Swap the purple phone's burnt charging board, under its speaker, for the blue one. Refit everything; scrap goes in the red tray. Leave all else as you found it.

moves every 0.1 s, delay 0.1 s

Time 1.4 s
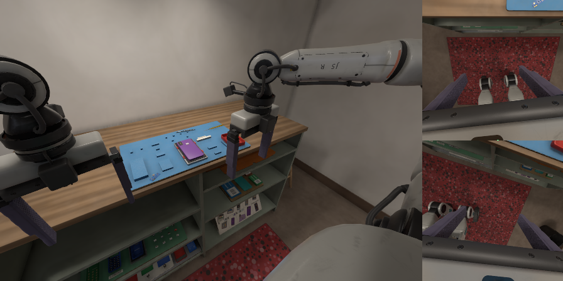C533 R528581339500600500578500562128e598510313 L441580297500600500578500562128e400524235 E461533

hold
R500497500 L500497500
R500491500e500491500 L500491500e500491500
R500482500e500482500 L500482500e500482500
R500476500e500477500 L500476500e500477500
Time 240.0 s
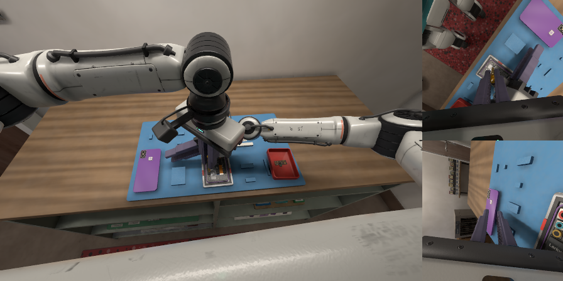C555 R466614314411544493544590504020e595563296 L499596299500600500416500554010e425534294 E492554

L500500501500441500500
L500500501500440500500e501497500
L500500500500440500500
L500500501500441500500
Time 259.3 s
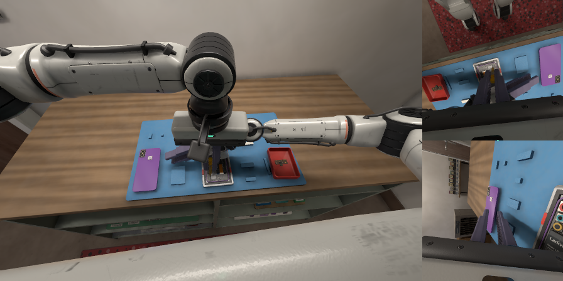C555 R467613312410544493544590504020e597562296 L500595296500600500401500490010e425531294 E492554

L500500500500441500500
L500501500500441500500e499497499
L499500501500441500500
L499499501499441500500
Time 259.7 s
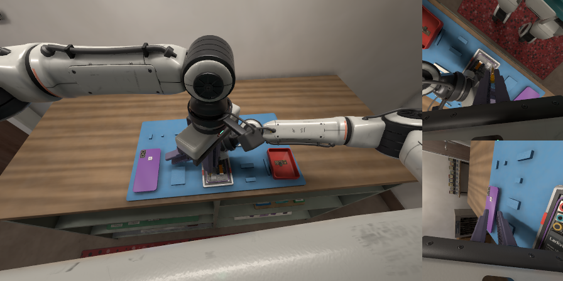C554 R467613312410544493544590504020e597561297 L500595296500600500446500416010e425529294 E492554

L499499500500441500500
L500501499500440500500
L500500500500440500500e500495500
L499500500499441500500
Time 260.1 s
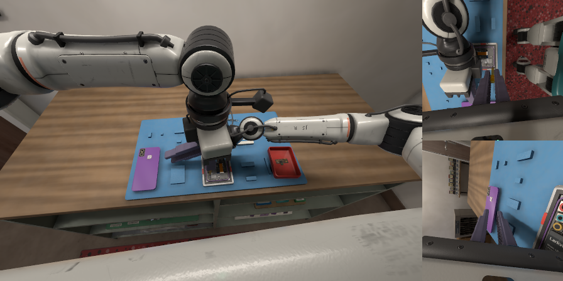C555 R467611312411544493544590504020e597560297 L500593296500600500532500405010e425527293 E492554

L500500500500441500500
L500501500500441500500e499494499
L500500500500441500500
L500500499500441500500
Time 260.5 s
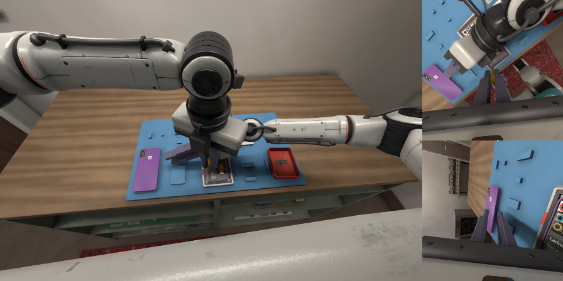C555 R467612312410544493544590504020e597561297 L500594296500600500594500466010e425526293 E492554

L500499499500441500500
L500500499500440499500
L500500500500440499500e498493499
L500500500500445500500
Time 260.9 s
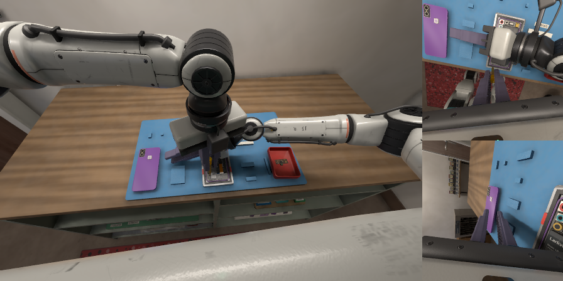C555 R467612312410544493544590504020e597561297 L499594296500600500585500553010e424524293 E492554

L501502500500466500500
L501504499500488500500
L500503500
hold
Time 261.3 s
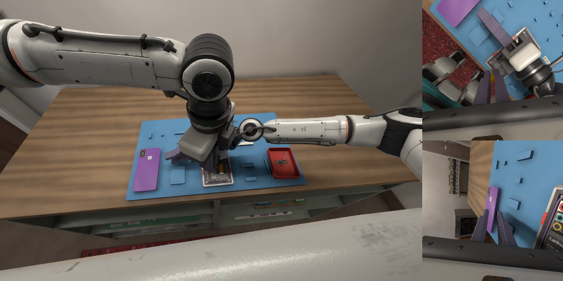C555 R467613312411544493544590504020e597562296 L500595296500600501546500589010e425523293 E492554

hold
L499503500500525500500
L499503500500550500500
L500503500500560500500
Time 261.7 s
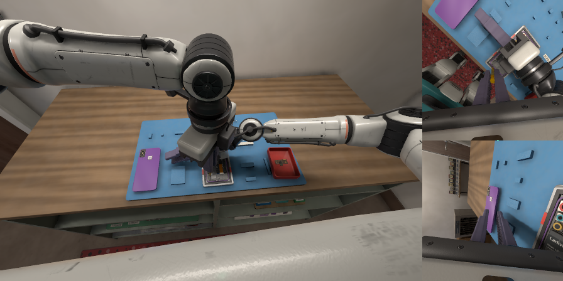C554 R467613312411544493544590504020e597562297 L500595296500600501558500581010e425523293 E492554

L500503501500560500500e501506501
L500503501500560500500
L499503500500561500500
L499503500500561500500
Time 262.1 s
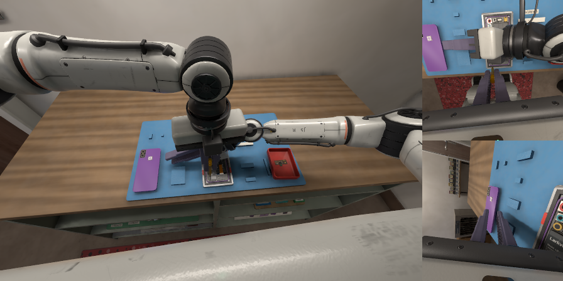C554 R467614312411544493544590504020e596562296 L500596296501600500600499506010e424527293 E492554

L500503500500561501500e500501500
L500503500500561501500
L500503500500560500500
L500503501500560500500
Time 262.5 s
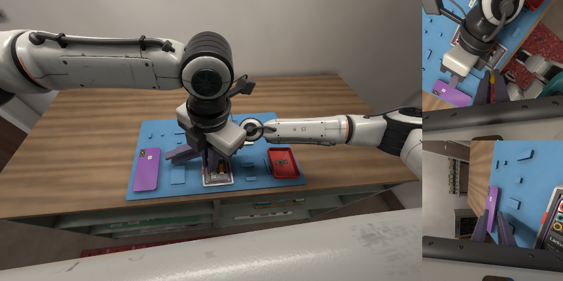C554 R467612312411544493544590504020e597561297 L500595296500600500567500425010e424527293 E492554

L500503501500561500500
L500503500501561500500e500501500
L500503500501560500500
L499503500500560500500
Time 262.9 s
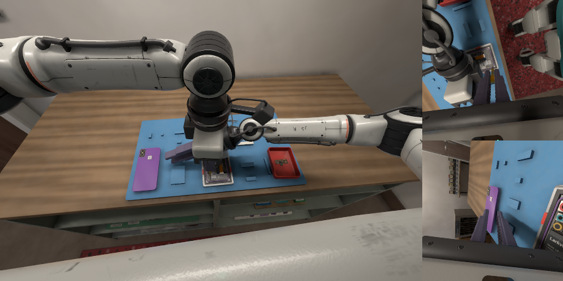C554 R467612312411544493544590504020e597561297 L500595296500600500483500401010e425528294 E492554

L500503500500561500500
L500503500500561500500e499502500
L500503500500561500500
L499503500500560500500
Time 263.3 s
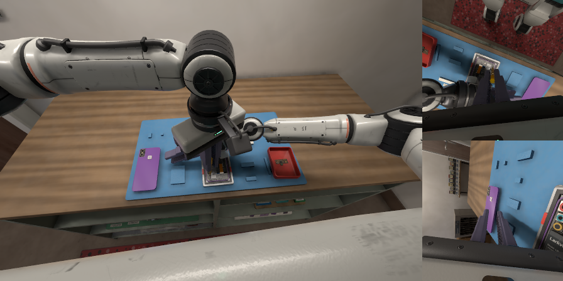C554 R467612312411544493544590504020e597561297 L500594296500600500412500452010e425529294 E492554

L499503500500560500500
L499503500500561500500e498501500
L500503500500561500500
L500503500500561500500
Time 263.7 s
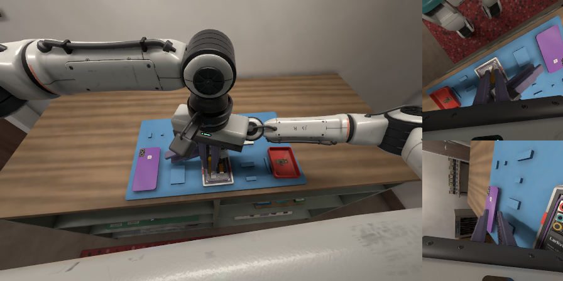C555 R467612312411544493544590504020e597561297 L500595296500600500408500538010e425530294 E492554

L499503500500556500500
L499503500500535500500
L499503500500514500500
hold
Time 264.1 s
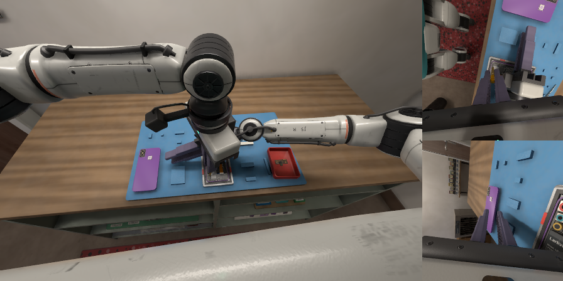C554 R467613312411544493544590504020e597561297 L500595296500600500459500591010e425532294 E492554

hold
L500501500
L500499500500496500500
L500499500500475500500
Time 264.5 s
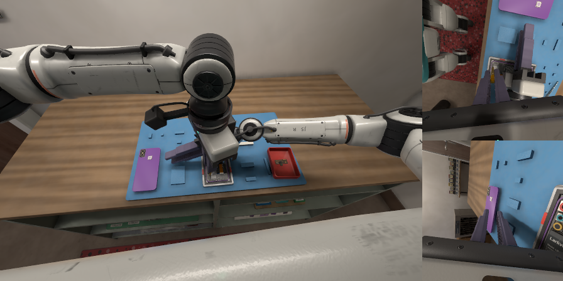C554 R467613312411544493544590504020e597561297 L500595296500600500460500592010e425532294 E492554

L500499500500453500500e501496500
L501499501500443500500
L501500501500441500500
L500500501500441500500e501497500
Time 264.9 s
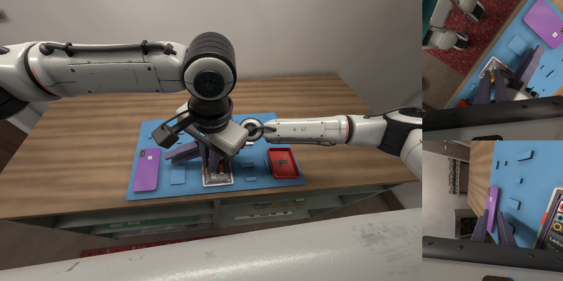C554 R467613312411544493544590504020e597561297 L500595296500600500416500554010e425531294 E492554

L500500501500441500500
L500500501500441500500
L499500501500441500500e498495499
L499500501500441500500
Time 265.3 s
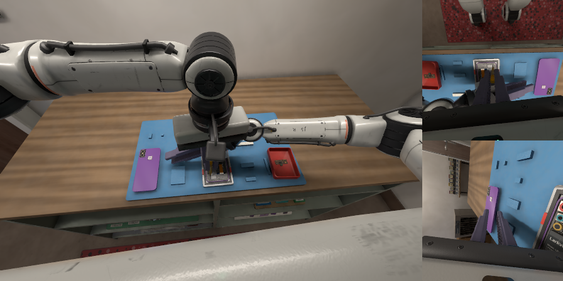C554 R467613312410544493544590504020e597562296 L500595296500600500405500468010e425530294 E492554

L499500500500440500500
L499500500500440500500
L499500500500441500500
L499500500500441500500e499496500
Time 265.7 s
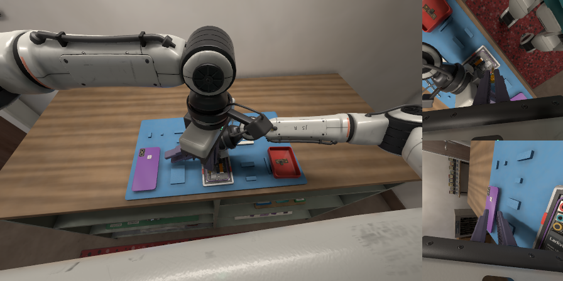C555 R467611312411544493544590504020e597560297 L500594296500600500467500406010e425527293 E492554

L499500500499441500500
L500500500500441499500e497493499
L500501500500441500500
L499500499500441500500
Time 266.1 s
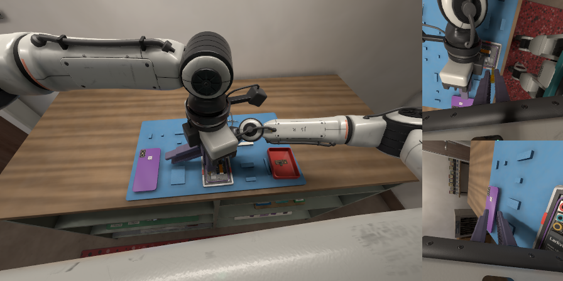C554 R467613312411544493544590504020e597562296 L499595296500600500552500415010e424527293 E492554

L500500498500440500500
L500500499500440500500
L500500499499441499500e500493499
L500500499500441499500
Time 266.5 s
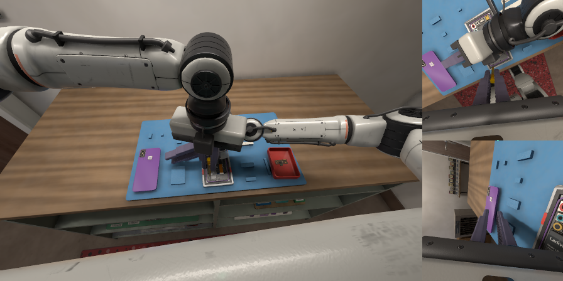C555 R467613312411544493544590504020e597562296 L499595296500600500599500488010e424525293 E492554

L500500499500441500500
L501500499500441500500
L501500499500445500500
L500502499500465500500e500494499
